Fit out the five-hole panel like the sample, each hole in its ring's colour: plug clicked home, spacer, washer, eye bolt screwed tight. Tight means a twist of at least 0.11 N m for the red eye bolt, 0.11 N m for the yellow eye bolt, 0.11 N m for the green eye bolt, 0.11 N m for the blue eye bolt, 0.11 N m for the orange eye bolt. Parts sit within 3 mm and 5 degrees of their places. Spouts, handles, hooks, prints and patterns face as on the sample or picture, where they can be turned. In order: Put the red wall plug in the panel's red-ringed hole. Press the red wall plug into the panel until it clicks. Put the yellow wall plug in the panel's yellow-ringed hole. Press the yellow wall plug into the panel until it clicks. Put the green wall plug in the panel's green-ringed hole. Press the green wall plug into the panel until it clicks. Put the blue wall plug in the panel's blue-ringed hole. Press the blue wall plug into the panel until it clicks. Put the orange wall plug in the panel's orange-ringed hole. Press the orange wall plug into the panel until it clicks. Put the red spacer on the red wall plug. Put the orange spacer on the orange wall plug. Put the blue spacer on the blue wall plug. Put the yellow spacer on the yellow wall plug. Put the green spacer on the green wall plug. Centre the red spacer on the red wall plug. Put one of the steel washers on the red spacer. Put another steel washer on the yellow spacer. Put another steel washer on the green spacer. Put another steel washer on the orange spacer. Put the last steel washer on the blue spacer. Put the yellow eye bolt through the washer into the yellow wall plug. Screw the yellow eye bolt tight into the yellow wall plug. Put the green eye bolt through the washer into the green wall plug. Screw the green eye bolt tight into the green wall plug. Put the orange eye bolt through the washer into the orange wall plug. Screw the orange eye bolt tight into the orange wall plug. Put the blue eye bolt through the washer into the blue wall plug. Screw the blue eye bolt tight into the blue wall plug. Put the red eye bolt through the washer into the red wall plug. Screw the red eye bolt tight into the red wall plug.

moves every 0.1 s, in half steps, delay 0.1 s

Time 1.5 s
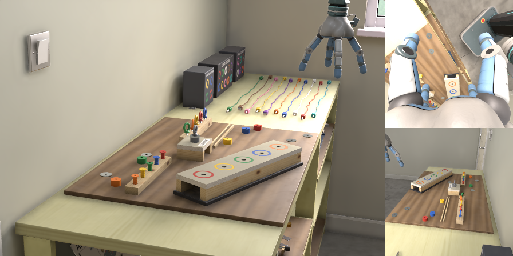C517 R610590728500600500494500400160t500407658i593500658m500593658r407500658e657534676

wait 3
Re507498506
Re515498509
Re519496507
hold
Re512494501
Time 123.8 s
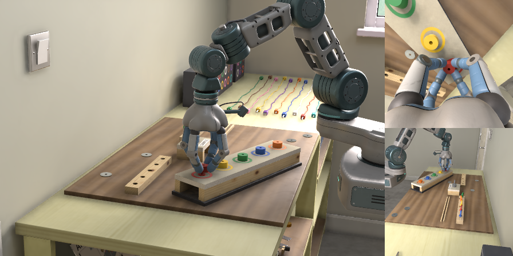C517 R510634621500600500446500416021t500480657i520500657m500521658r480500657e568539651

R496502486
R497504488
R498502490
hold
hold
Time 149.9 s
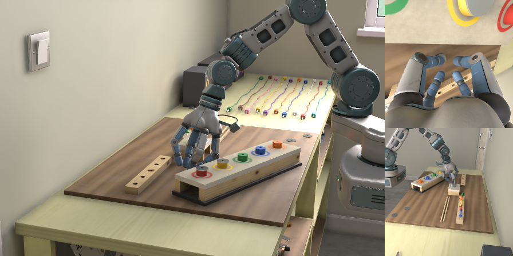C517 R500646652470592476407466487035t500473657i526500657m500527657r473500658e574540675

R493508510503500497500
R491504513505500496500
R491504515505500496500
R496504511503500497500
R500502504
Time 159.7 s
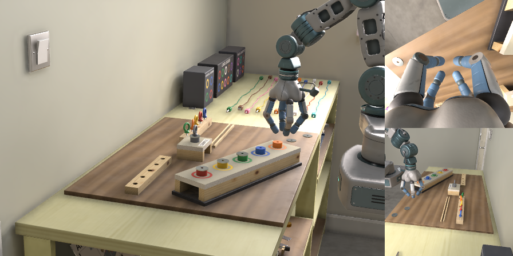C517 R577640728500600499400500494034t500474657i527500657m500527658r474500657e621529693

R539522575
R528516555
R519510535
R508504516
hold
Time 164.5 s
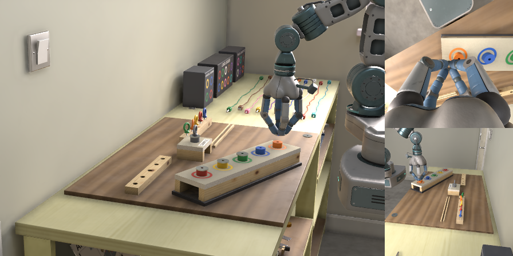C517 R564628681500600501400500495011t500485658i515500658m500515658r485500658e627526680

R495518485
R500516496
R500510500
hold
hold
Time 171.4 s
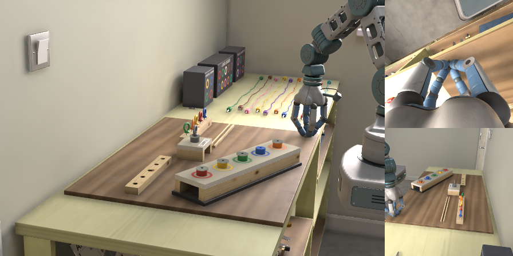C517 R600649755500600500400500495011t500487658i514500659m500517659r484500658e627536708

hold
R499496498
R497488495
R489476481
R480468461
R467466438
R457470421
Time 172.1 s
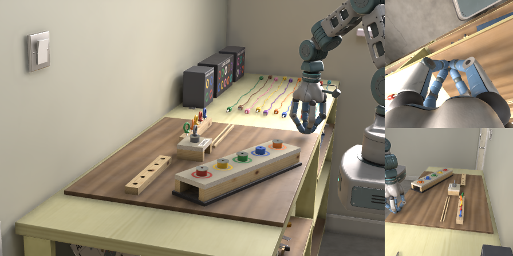C517 R597644749500600500400500495011t500487658i514500659m500517659r484500658e628532701

R453474412
R453476407
R451476408
R451478408
R451478408
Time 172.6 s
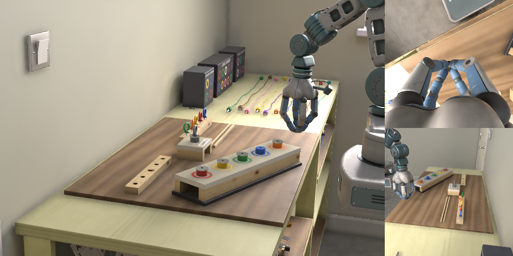C517 R584637725500600501400500495011t500487658i514500659m500517659r484500658e628527687

R451476408
R451476408
R453476407
R451476408
R451478408
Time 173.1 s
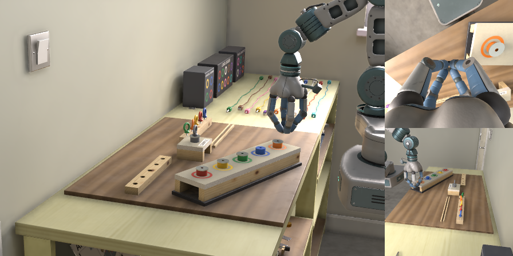C517 R571631700500600501400500495011t500487658i514500659m500517659r484500658e628526681

R451480408
R451482408
R450488406
R451494408
R457504421
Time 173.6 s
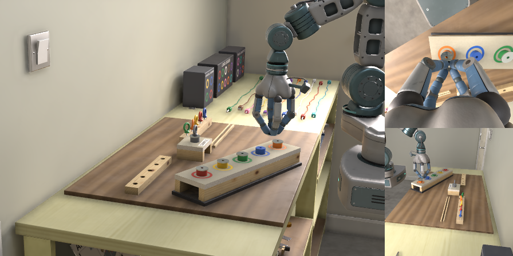C517 R557626675500600501400500495011t500487658i514500659m500517659r484500658e619526679

R467512438
R481520463
R492522482
R497518495
R500510500
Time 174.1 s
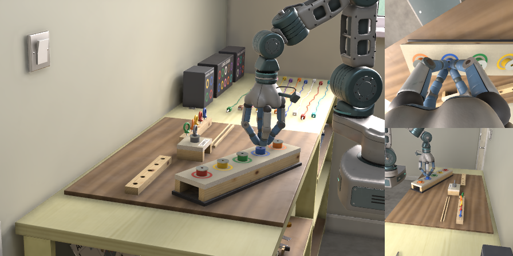C517 R551630663500600500400500495011t500487658i514500659m500517659r484500658e610526676

hold
hold
hold
R498500501
R496500502
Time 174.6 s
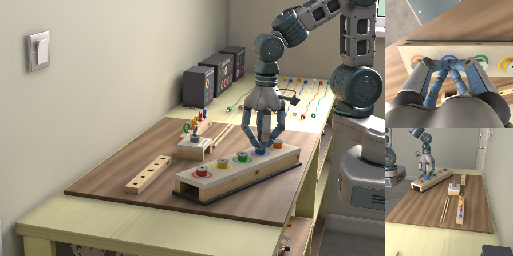C517 R551631664500600500400500495011t500487658i514500659m500517659r484500658e610526676

R496500502
R496502502
hold
R498502501
Rt500506496i490500494m500489494r509500495
Rt500495498i502500497m500501497r498500498
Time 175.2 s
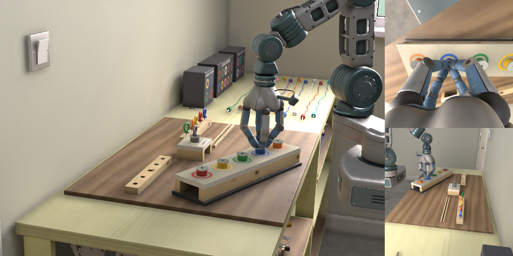C517 R550631664500600500400500495011t500487658i514500659m500517658r484500658e609527676

Rt500488499i511500499m500509499r490500499
Rt500487500i513500500m500511500r489500500
Rm500510501
Ri505500501
Rt500499500m500501500r499500500
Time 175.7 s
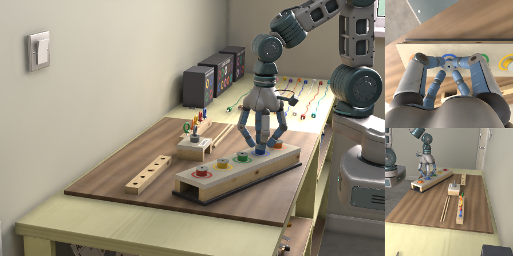C517 R550632664500600500400500495033t500474657i526500658m500526657r474500657e609527676

hold
hold
R499492503
R495486509500498500500i498500499
R486482526500496500500t500503499i494500498m500495498r505500498
R475484547500492500500t500503500i498500500m500498500r502500500
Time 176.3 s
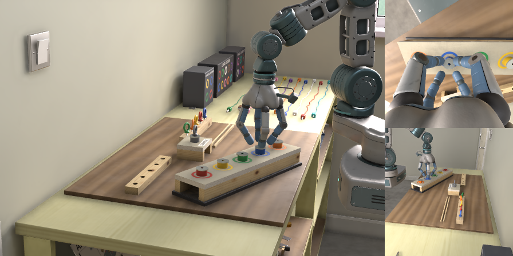C517 R548629666500600500400500494033t500474657i525500657m500526657r474500657e609527677

R464492570500490500500t500503499i495500498m500495498r505500498e483508515
R458498586503488501500t500505498i491500497m500492497r508500497
R456502591503486501500t500501500i498500500m500499500r501500500
R452504591501486502500t500503499i495500498m500495498r504500498
R451504593501486502500t500498501i506500502m500505502r495500502
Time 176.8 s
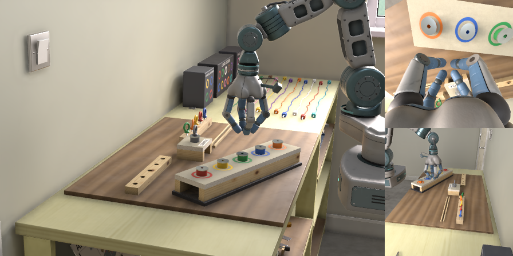C517 R537628688500600500402500482023t500478656i519500656m500520655r480500655e601529681

R453502594503486501500t500498501m500504502r496500502
R454504592503486501500
R452504591503486501500
R452504592503486501500
R452502591503486501500
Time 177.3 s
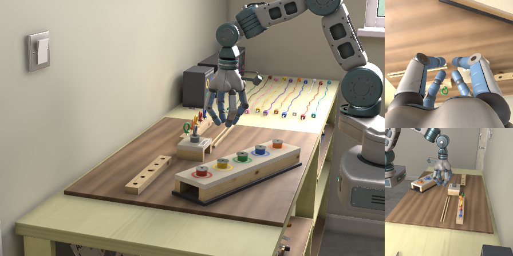C517 R525629714500600501405500469028t500476657i523500657m500524657r476500657e588536690

R452502591501486502500
R452504592502486504500
R452504592503486503500
R453502590503486501500
R453504584503488501500
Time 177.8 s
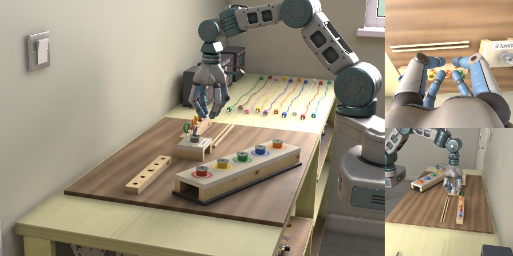C517 R513630739499600501410500457028t500476657i524500657m500524657r476500657e574548702

R456506577503488501500
R468506559503492501500
R479506536503494501500
R490502516
R495500504
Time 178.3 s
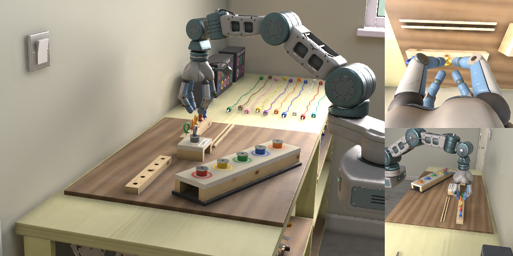C517 R506631753499600502413500450028t500476657i524500657m500524657r476500657e564559709

hold
hold
R500508500
R501518502498500501500
R502528504
R502534504
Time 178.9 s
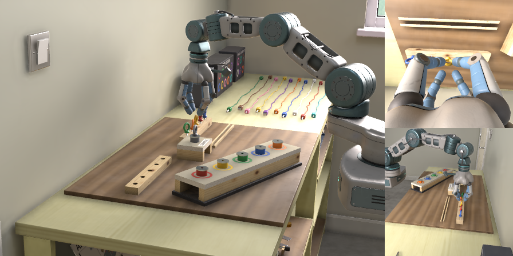C517 R506634753498600502413499450028t500476657i524500657m500524657r476500657e564560710

R498528501e499516507
R497518499
R500508500
hold
hold
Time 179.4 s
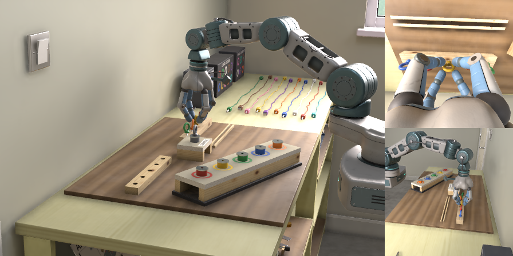C517 R505639753498600502413499450028t500476657i524500657m500524657r476500657e564562710

Rt500504500i496500500m500495500r505500500
hold
Rt500504500i496500500
Rt500504500i496500500m500495500r505500500
Rt500504500i496500500m500495500r505500500
Rt500504500i496500500m500495500
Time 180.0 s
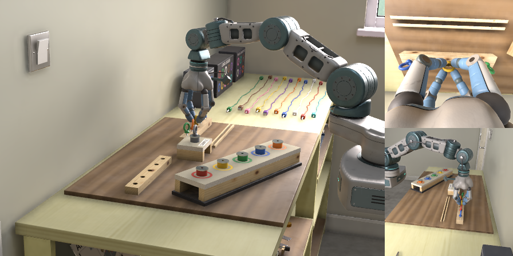C517 R505639753498600502413499450018t500481657i519500657m500518657r482500657e564562710

Rt500505500i496500500m500495500r505500500
Rt500501499i497500498m500497498r503500498
Rt500504497i493500496m500493496r508500496
Rt500507496i488500494m500488493r512500493
Rt500507496
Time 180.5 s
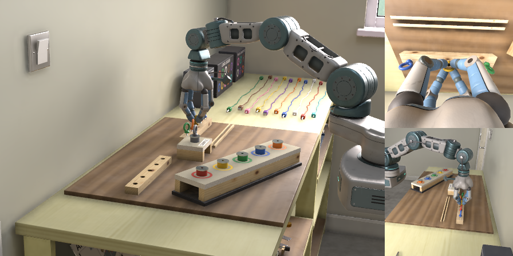C517 R505639753498600502413499450012t500484657i517500657m500515657r485500657e564562710

hold
Ri490500495
hold
hold
R500492500
R500484500
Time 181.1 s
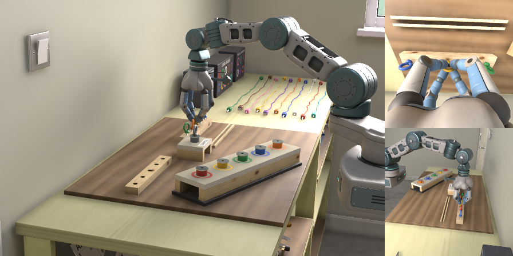C517 R505639753498600502413499450011t500484656i516500657m500514657r486500657e564562710

R500470500
R502460499
R502450495499502498500
R502448486
R503450463500504500500
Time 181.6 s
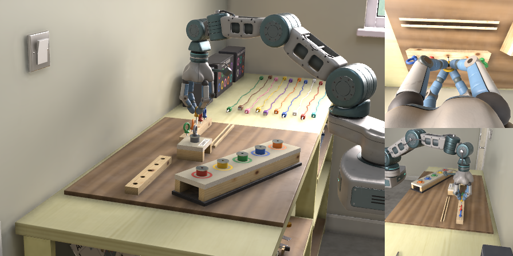C517 R506628752499600501413500451011t500484656i516500657m500514657r486500657e565559709

R508454441500506500500
R514464421500508500500
R515478409499510498500
R516488402497512499500
R516494400497512499500e536462459
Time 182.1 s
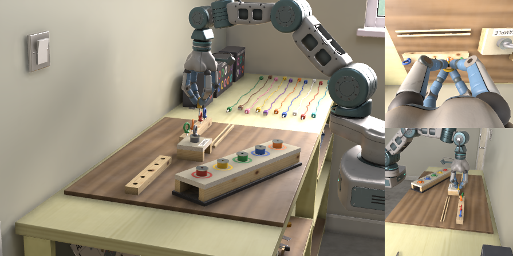C517 R508620734499600502410500457011t500484656i516500657m500514657r486500657e573544697

R515496398499512498500e532470459
R515496398499510498500
R515496398497510499500
R516496400497512499500
R516496400497512499500
